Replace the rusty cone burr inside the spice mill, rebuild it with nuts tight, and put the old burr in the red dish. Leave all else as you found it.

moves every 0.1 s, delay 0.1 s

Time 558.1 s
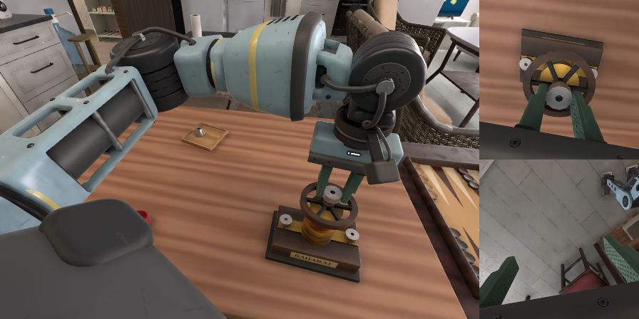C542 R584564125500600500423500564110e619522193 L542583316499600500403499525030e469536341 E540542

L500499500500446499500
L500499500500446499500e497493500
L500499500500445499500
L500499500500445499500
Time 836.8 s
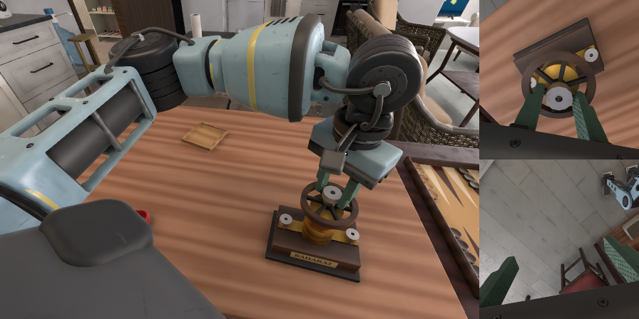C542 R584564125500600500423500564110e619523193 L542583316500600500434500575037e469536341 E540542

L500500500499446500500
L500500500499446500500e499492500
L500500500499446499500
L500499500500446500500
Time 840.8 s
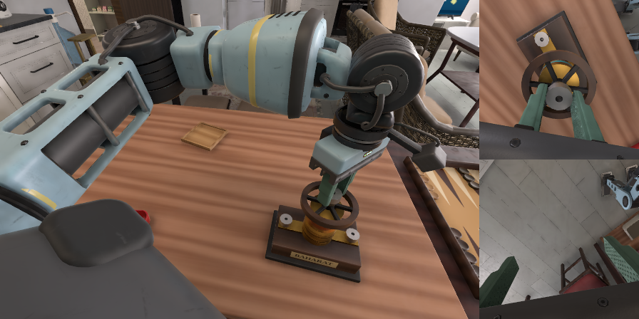C542 R584563125500600500423501564110e619522193 L542583316500600500416500446031e468532340 E540542

hold
L500500500499501500500
L500500500499511500500
L500500500500522500500
L500500500500528500500
L500500500500527500500
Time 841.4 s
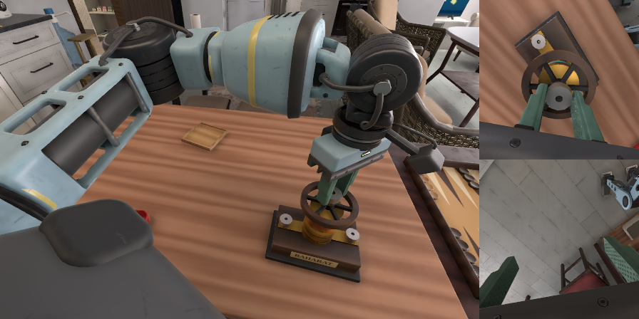C542 R584563125500600500423500564110e619523193 L542583316500600499408499460031e468533341 E540542

L500500500500517500500
hold
hold
L500500499500502500510
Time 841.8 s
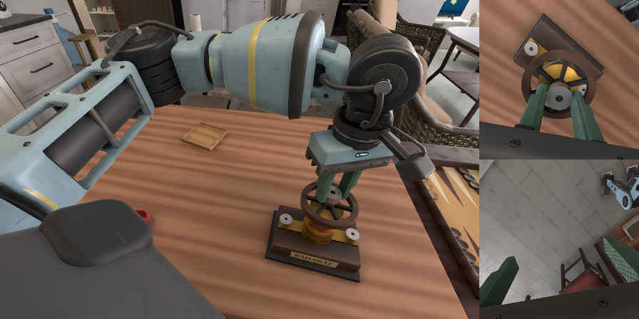C542 R584563125500600500423500564110e619523193 L542583316500600499402499483030e468534341 E540542

L500500499500502500507
L500499500
L500494500
L499488500
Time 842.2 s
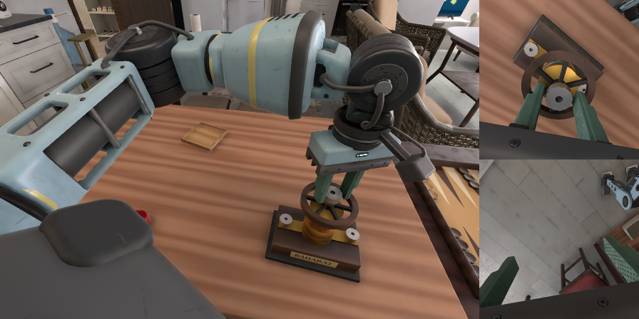C542 R584563125500600500423500564110e619523193 L542583316500600499401499484037e469534341 E540542

L494480502
L486475504e486485501
L473475506
L461480508
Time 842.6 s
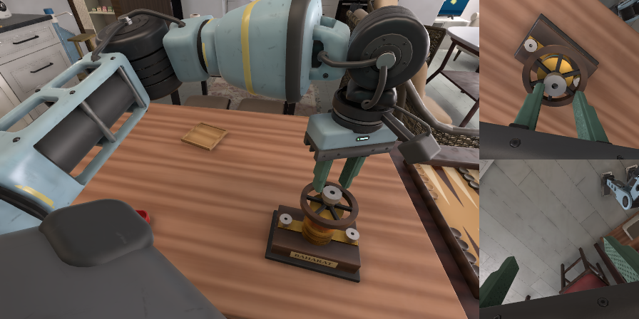C542 R584564125500600500423500564110e619523193 L539576317500600499401499484037e466530341 E540542

L455486510
L454488510500500500540
L456491509501500500540
L460493507500500501534
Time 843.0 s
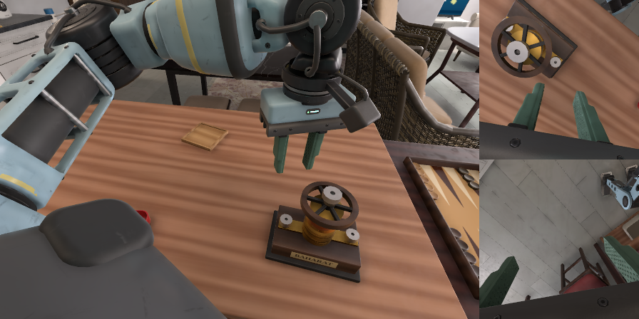C542 R584564125500600500423500564110e619523193 L521569321500600499401500484045e448528343 E540542

L471495506500500501500e472499498
L483498504
L493499501
hold
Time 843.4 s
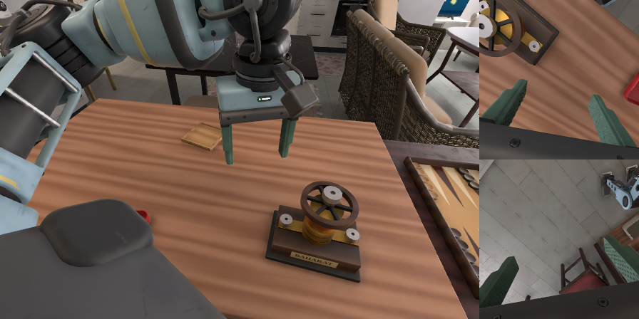C542 R584564125500600500423501564110e619523193 L508566324500600499401500484079e435529343 E540542

L500500500
hold
hold
hold
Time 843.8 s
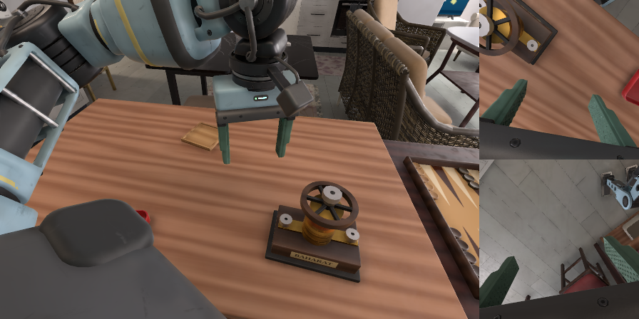C542 R584564125500600500423500564110e619523193 L507566324500600499401500484079e435529343 E540542

hold
hold
hold
hold
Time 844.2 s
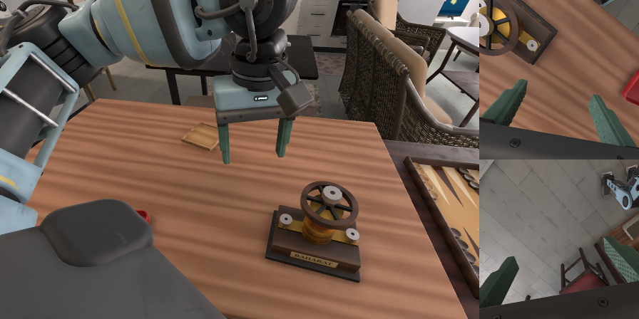C542 R584564125500600500423500564110e619523193 L507566324500600499401499484079e435529343 E540542

done
